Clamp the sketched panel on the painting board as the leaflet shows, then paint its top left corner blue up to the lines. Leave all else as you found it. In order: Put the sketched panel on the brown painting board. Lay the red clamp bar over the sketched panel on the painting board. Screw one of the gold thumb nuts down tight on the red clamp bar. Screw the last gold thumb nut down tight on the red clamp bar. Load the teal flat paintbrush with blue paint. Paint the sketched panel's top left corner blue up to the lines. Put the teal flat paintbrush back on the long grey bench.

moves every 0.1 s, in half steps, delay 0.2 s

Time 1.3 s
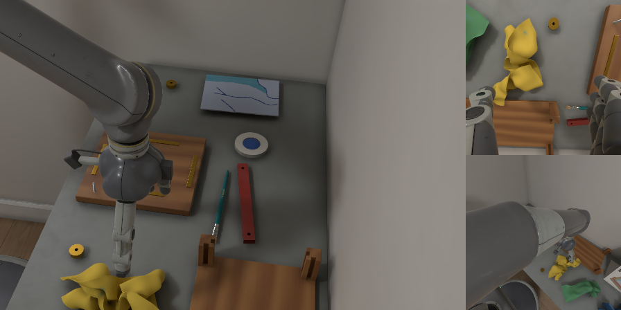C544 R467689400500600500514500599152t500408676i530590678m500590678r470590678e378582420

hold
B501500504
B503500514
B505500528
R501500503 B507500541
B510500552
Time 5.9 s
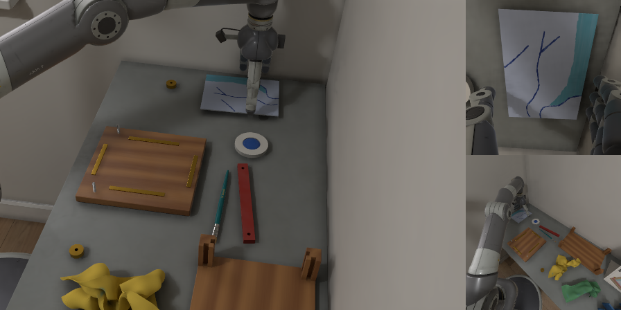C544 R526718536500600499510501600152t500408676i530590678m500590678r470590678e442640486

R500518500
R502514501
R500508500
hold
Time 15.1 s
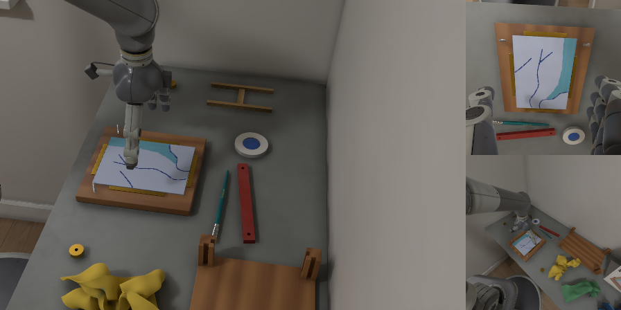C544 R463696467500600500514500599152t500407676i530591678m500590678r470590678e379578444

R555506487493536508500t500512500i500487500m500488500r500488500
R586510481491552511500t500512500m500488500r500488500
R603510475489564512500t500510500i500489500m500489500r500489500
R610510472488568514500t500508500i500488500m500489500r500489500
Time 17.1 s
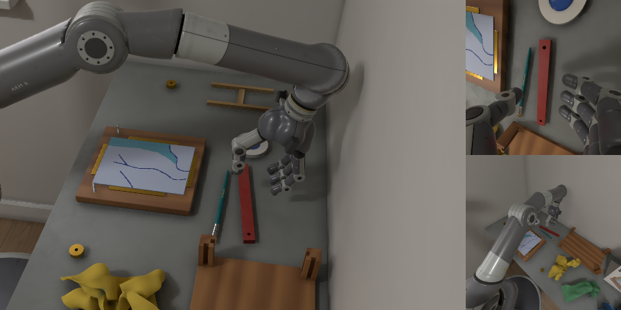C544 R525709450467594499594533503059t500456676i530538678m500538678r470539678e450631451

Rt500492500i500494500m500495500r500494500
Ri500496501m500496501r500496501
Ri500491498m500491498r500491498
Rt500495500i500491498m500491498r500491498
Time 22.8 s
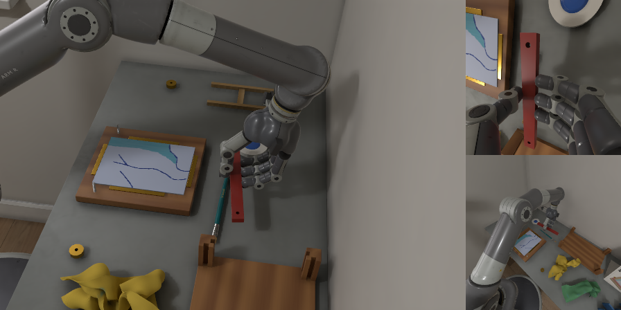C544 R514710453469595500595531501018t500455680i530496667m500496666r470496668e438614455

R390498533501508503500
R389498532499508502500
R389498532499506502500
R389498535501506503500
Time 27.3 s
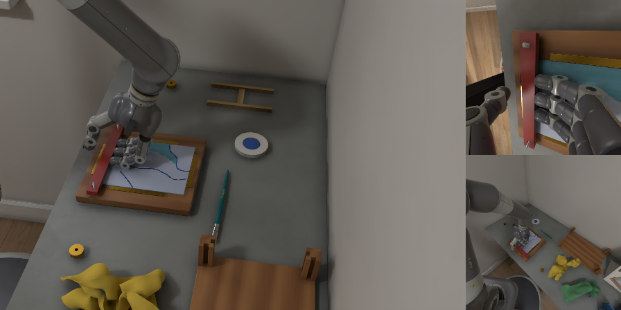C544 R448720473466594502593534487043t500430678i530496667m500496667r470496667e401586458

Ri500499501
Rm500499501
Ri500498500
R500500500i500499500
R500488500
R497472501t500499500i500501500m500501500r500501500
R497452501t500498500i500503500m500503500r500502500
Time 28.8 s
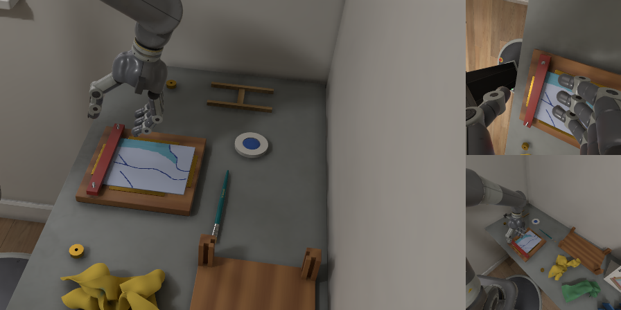C544 R454701489472596497594528521081t500435676i530538678m500539678r470534678e395584460

R539506620512426486500t500508500i500502500
R539506620514426487500t500508500
R538508617514426487500t500508500
R539508615515426485500t500508500
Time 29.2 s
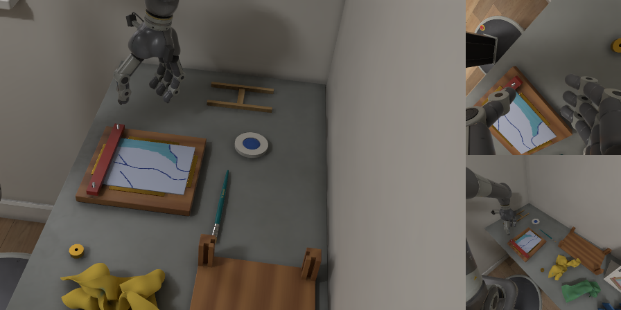C544 R462702515485599493568516571076t500444676i530543678m500543678r470544678e402590470

R538506613515428485500t500506500
R532504595511440488500
R525504571508454490500
R514504537506474494500
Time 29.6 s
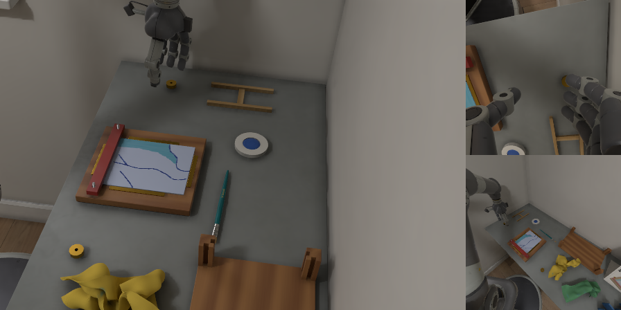C544 R470704540496600497522504598069t500452676i530544678m500544678r470544678e409597478

R505502512
hold
hold
R499528497t500504500i500496500m500496500r500496500
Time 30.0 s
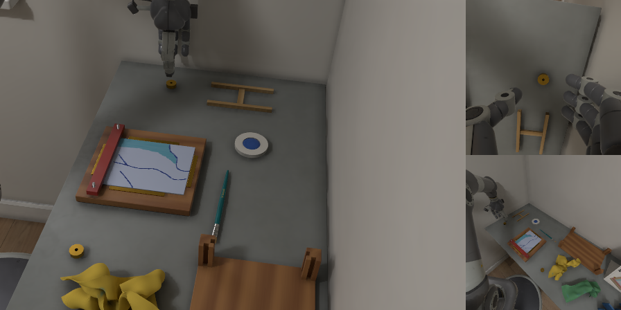C544 R473704547500600499506501600068t500453676i530544678m500544678r470544678e410599480

R496554495503500499500t500512500i500488500m500488500r500488500
R495562497t500512499
R497554498t500508500i500495500m500495500r500494500
R498544499t500507498i500497499m500497499r500497499
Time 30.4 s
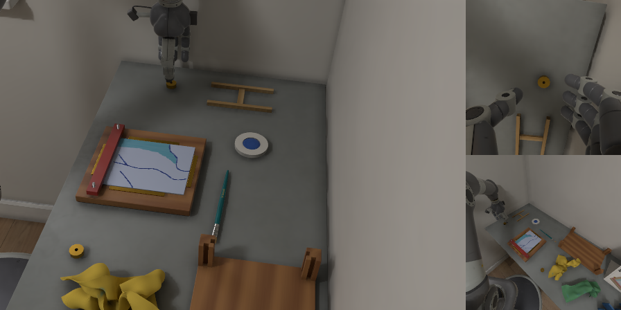C544 R473712546500600500506500600056t500458676i530538678m500538678r470538678e412601481

R500530500t500503500i500497500m500497500r500497500
R500518500t500505499
R498514499t500512497i500493499m500494499r500493499
R500510500t500502500i500499500m500499500r500499500
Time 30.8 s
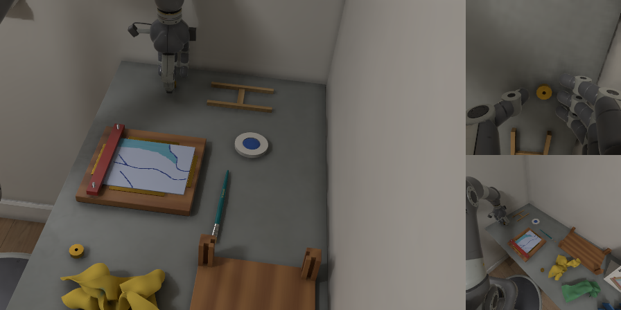C544 R472720546500600500506500600044t500466675i530533678m500532678r470532678e414603483

Rt500508498i500496499m500496499r500496499
Rt500495502i500502501m500501501r500502501
hold
Rt500500502i500497501m500498501r500497501
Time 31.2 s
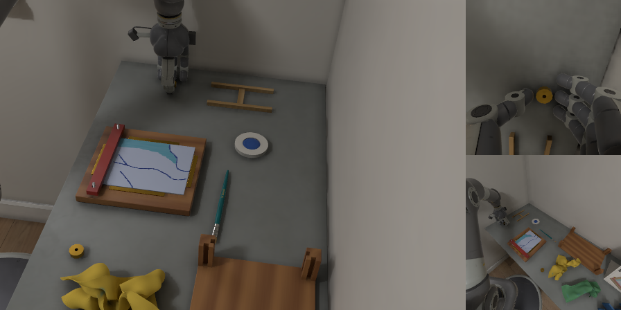C544 R472722546500600501506499600033t500472674i530529677m500528677r470529677e414603483

Rt500503501i500495500m500496500r500495500
Rm500495500
Rt500505500i500494500m500495500r500494500
Rt500505500i500495500m500495500r500495500
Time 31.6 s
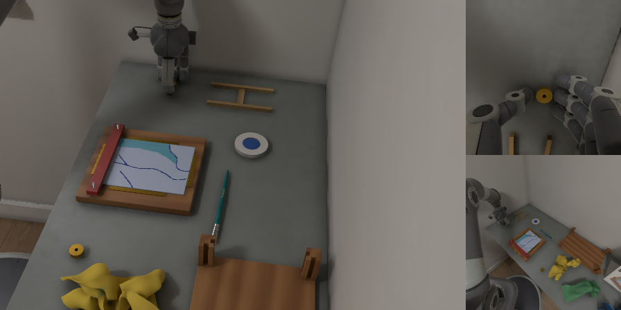C544 R472722546500600501506499600031t500472676i530526678m500526678r470526678e414603483

Rt500505500i500495500m500495500r500495500
Rt500505500i500495500m500499500r500495500
Rt500500499i500495500r500495500
Ri500495500r500495500
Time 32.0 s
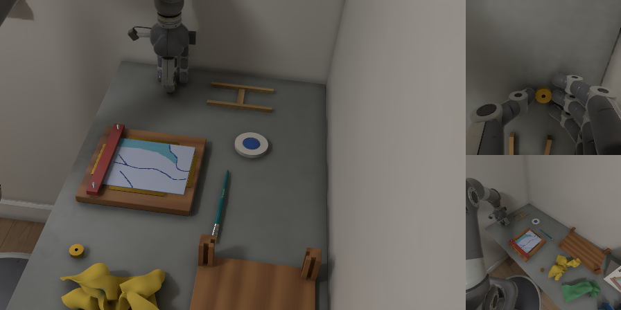C544 R472722546500600501506499600025t500475676i530520678m500523679r470520678e414603483

Rt500499500i500495500r500495500
Ri500495500r500495500
Ri500495500r500495500
Ri500495500r500494500
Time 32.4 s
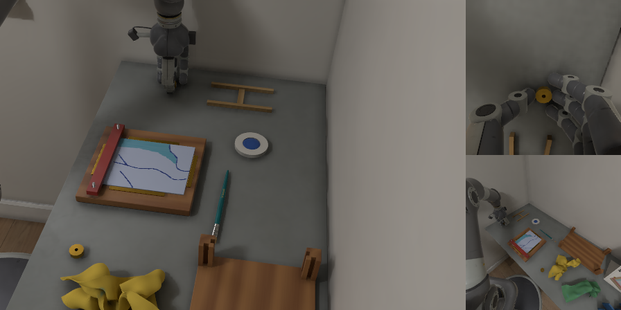C544 R472722546500600501506499600026t500474676i530515678m500524678r470515678e414603483

Ri500495500r500494500
Rt500502500i500499500r500499500
Rt500505498i500499499m500497499r500500499
Rt500507498i500499499m500496499r500499499
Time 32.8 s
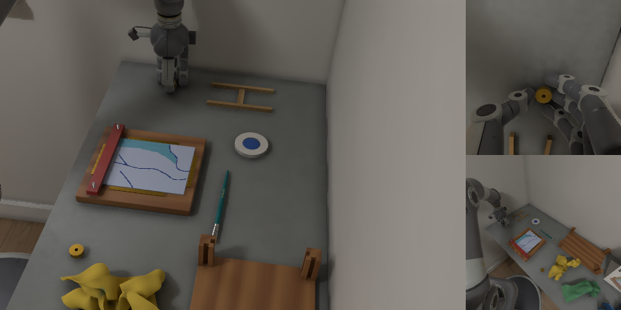C544 R472722546500600501506499600026t500475676i530510678m500524678r470509678e414603483

Rt500508497i500498498m500495498r500498498
Ri500498499m500494498
Ri500498499m500493498r500498499
hold
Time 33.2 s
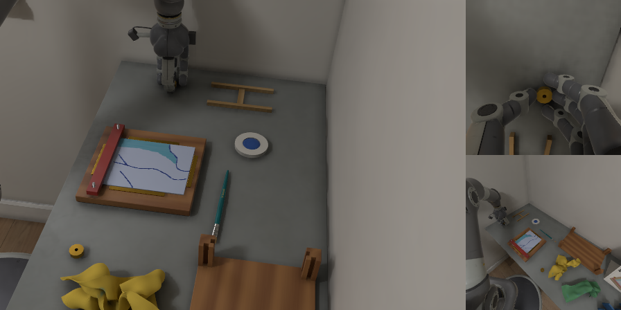C544 R472722546500600501506499600024t500478675i530508677m500524678r470508677e414603483

Rm500492498
hold
Rt500505499
R500498500
R500494500
R500488500
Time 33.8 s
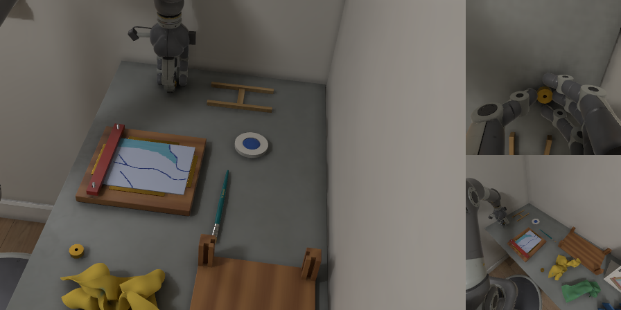C544 R472722546500600501506499600023t500478675i530507676m500524678r470507676e414603483

R500474500
R500460500
R498442499
R500430500
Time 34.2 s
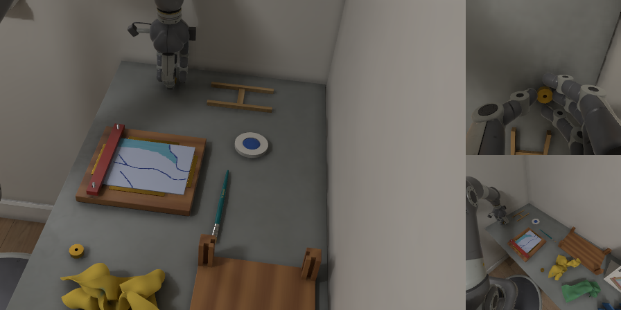C544 R472717546501600501506499600023t500478675i530507676m500524678r470507676e413601481

R500434500
R500448500
R500472500
hold
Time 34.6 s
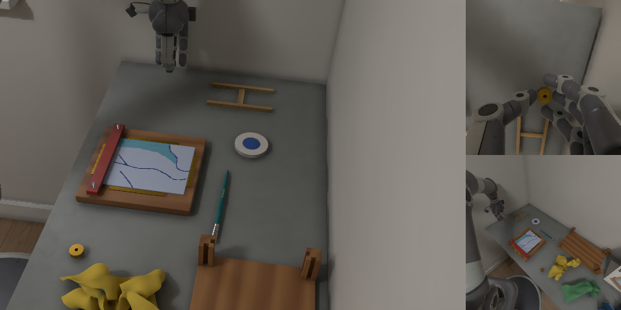C544 R472703546501600501506499600023t500478675i530507676m500524678r470507676e409597478

hold
hold
B499500500
B491500494
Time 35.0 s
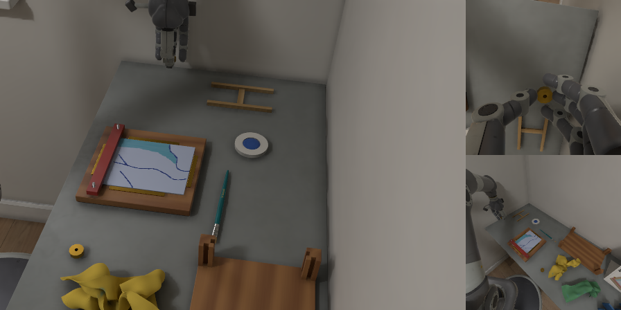C544 R472702546500600501506499600023t500478675i530507676m500524678r470507676e409597478

B477500484
B462501474
R497496496 B452501467
R502498497 B449502465
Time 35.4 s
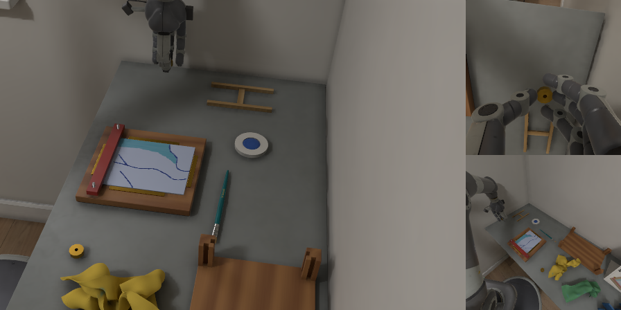C544 R468702537500600500510500600023t500478675i530507676m500524679r470507676e402598472

B452502466
B461501474
B475501485
R500502504
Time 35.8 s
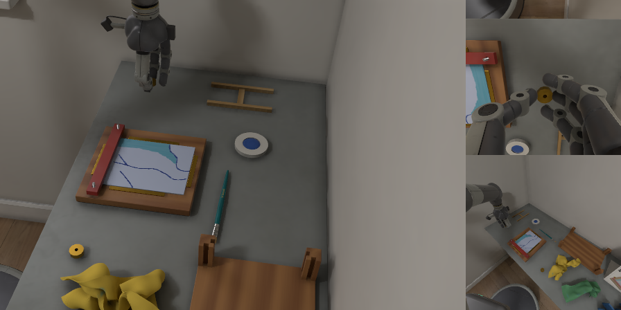C544 R459702517501600501520499598023t500478675i530507676m500524678r470507676e387597459

hold
R501502503
Ri500499500m500491497
hold
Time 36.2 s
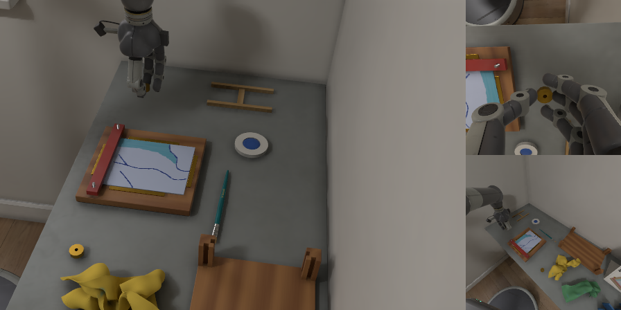C544 R458702515500600500521499598023t500478675i530507676m500524678r470507676e385597457

hold
hold
hold
R496502491500478500500
R490504481500452500500
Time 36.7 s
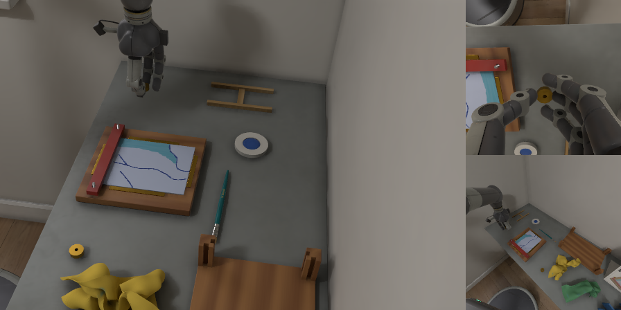C544 R458702515501600500521499598023t500478675i530506676m500524678r470507676e385598458

R482506470500430500500
R480508462500412500500
R481508460500406500500
R478506461500404500500
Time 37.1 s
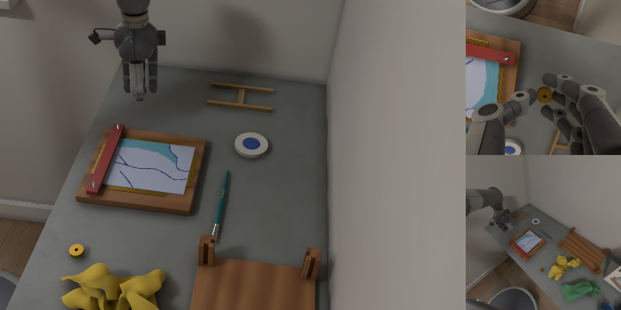C544 R455703511500600501479500598023t500478675i530506676m500524678r470507676e384595452

R477506462498404499500
R478508461498404499500
R480508462499406502500
R480508462499408502500
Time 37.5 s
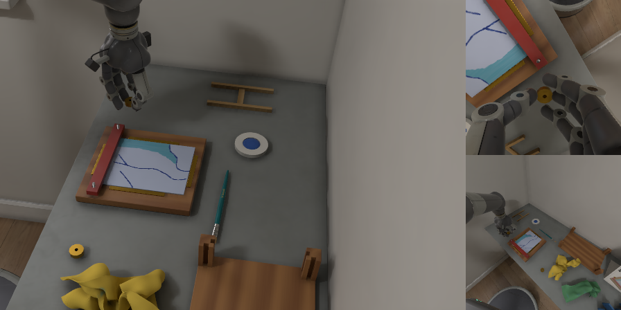C544 R451705503501600501425500566023t500478675i530506676m500524678r470507676e383592445

R483508468499422502500
R488504477500444500500
R492502489500470500500
R497500496
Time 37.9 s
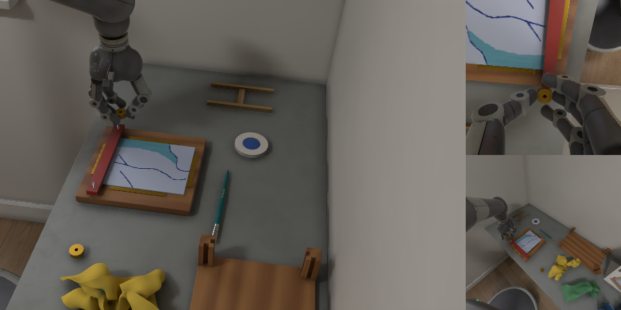C544 R446707494500600500400500499023t500478675i530506676m500524678r470507676e381589437

hold
hold
R497504498499500502500
R493508496
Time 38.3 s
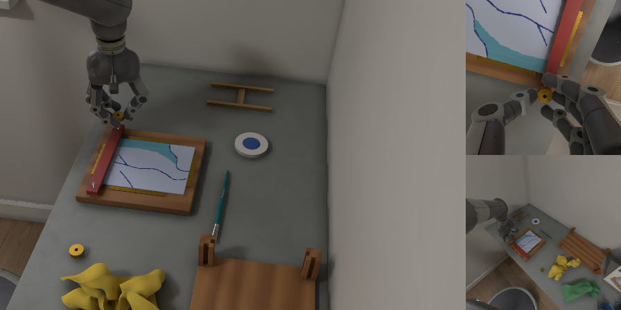C544 R446707494500600500400500490023t500478675i530506676m500524678r470507676e381589437

R496510495
R499508497
R500508500
R500510500
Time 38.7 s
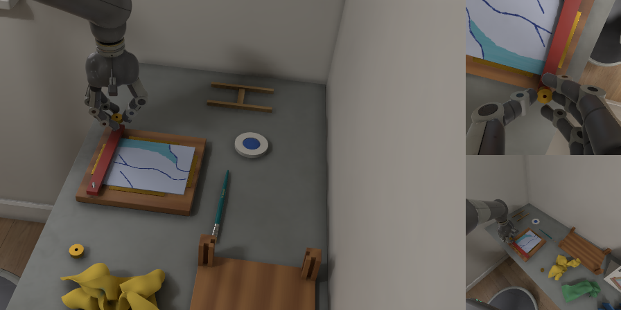C544 R445709493499600500400499490023t500478675i530506676m500524678r470507676e381590437

R500510500
R500508500
R500508500
R500508500
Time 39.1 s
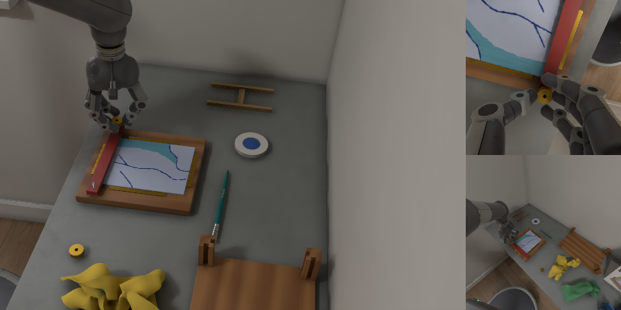C544 R445711493499600500400499490023t500478675i530506676m500524678r470507676e382590437

hold
hold
R500502500498544499500
R498502499498588499500
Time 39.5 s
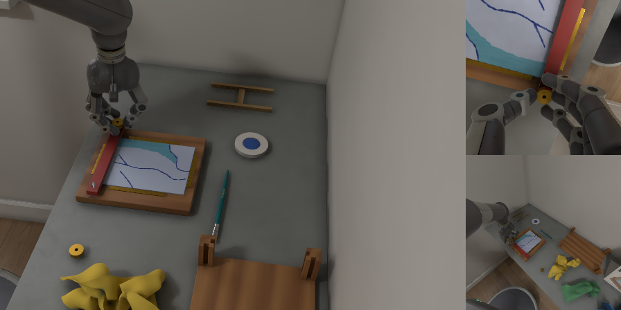C544 R445712493499600500400499490022t500478676i530506676m500523678r470507676e383591437

R498500499501604498500
R498500499501606498500
R498500499500604500500
R497502501500604500500
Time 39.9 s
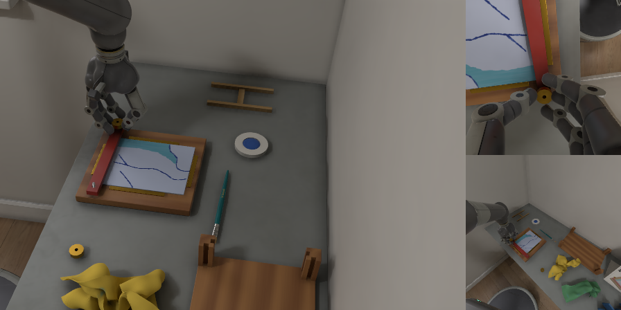C544 R445712493500600500414500551022t500478676i530506676m500523678r470507676e380589441

R497500501500606500500
R497500501500604500500
R497500501500604500500
R496500503500604500500
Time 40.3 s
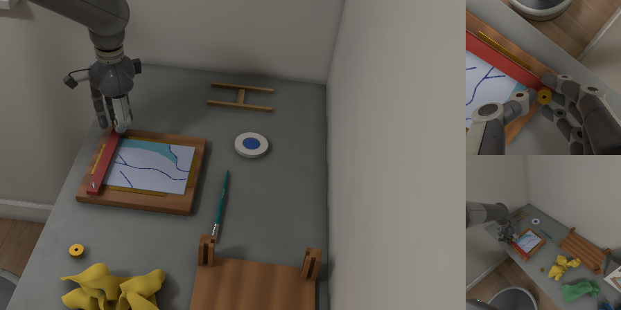C544 R444712493500600500477500597022t500478676i530506676m500523678r470507676e377589445

R498500503500606500500
R499500502500606500500
R499500502500604500500
R500500504500604500500
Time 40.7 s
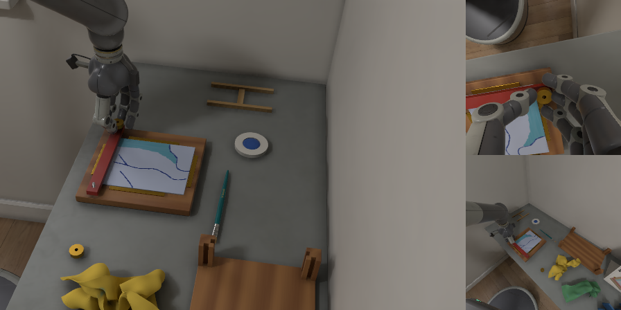C544 R444712493500600500546500589022t500478676i530506676m500523678r470507676e375589448

R500500504500604500500
R501500503500604500500
R501500503500606500500
R501500503500606500500
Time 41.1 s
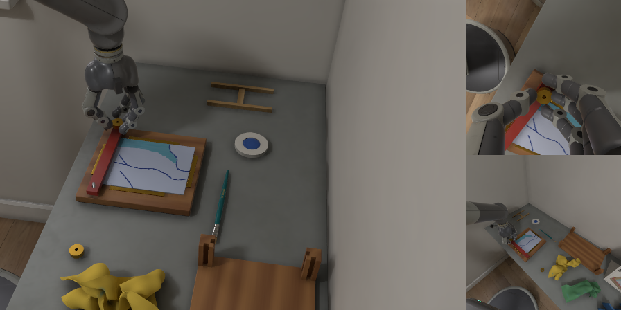C544 R444712493500600500598500520022t500478676i530506676m500523678r470507676e372589452

R502500501500604500500
R502500501500604500500
R502500501500604500500e485504526
R502500501500604500500
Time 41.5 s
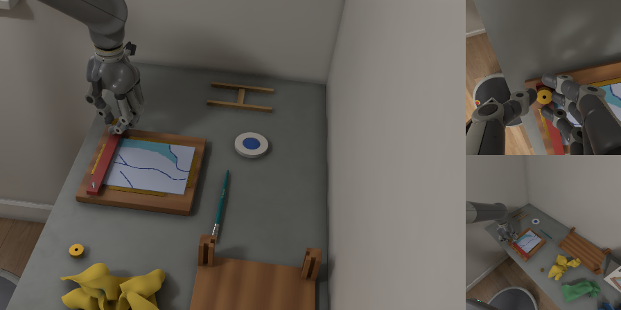C544 R444712494500600500587500451022t500478676i530506676m500523678r470507676e371589456

R502500501500604500500
R503500499500606500500
R503500499498608499500
R501500498498608499500
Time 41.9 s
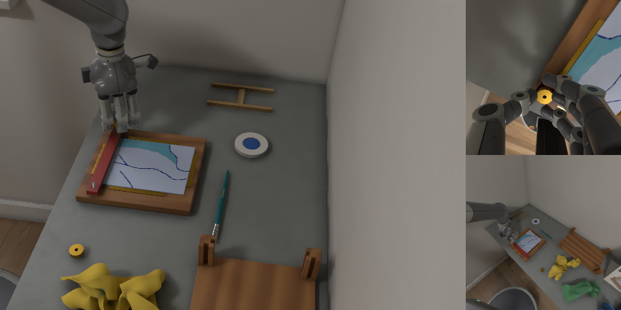C544 R445712494500600500515500401022t500478676i530506676m500523678r470507676e368590462

R501500498500608500500
R501500498500610500500
R499500497500610500500
R499500497498610499500
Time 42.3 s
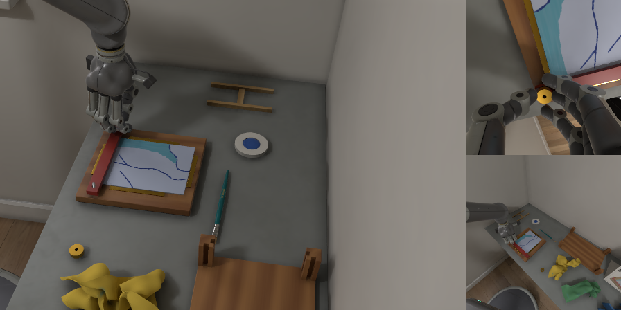C544 R445712493500600500437500422022t500478676i530506676m500523678r470507676e365592468

R499500497498596499500
R498500499500570500500
R499502497500554500500e484514532
R499502497500550500500e470534566
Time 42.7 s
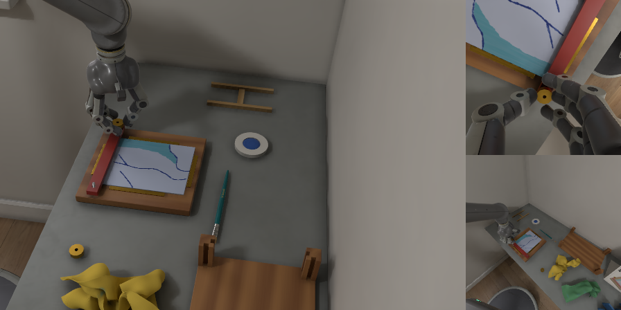C544 R445712493500600499402500481022t500478676i530506676m500523678r470507676e362594473

R498500499500546500500e461554591
R500500500500530500500e471546569
R500500500
R500500500500502500500
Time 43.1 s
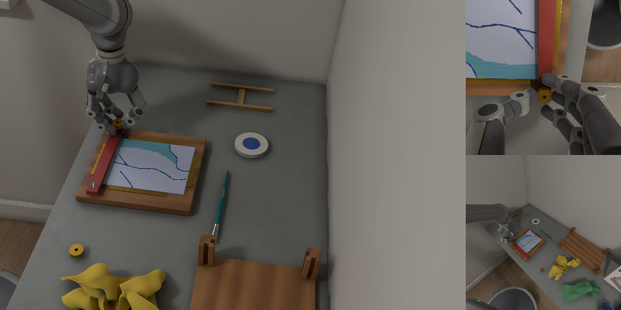C544 R445712493500600500402500520022t500478676i530506676m500523678r470507676e356601486

hold
Rm500493498
Rt500502499m500497499
Rt500499500m500501500
